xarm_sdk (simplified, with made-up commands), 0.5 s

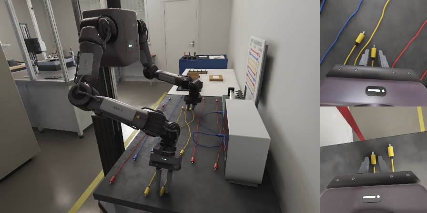R 415 -486 16, -2 -50 -86, -100 5 0, 27. L 418 247 16, -20 36 -91, 87 49 0, 27. Base. Camera 574 -964 551, -28 88 -39, 96 28 -5
right.set_servo_cartesian([415.0, -485.6, 16.3, -179.7, -30.3, -93.1])
right.set_gripper_position(206)
left.set_servo_cartesian([418.3, 247.3, 16.5, 179.7, -24.2, 119.6])
left.set_gripper_position(206)
base.move(0.0, 0.0, 0.0)

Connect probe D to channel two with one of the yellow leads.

right.set_servo_cartesian([415.1, -485.1, 16.3, -179.7, -30.3, -93.0])
right.set_gripper_position(20)
left.set_servo_cartesian([418.7, 247.3, 16.8, 179.7, -24.2, 119.6])
left.set_gripper_position(0)
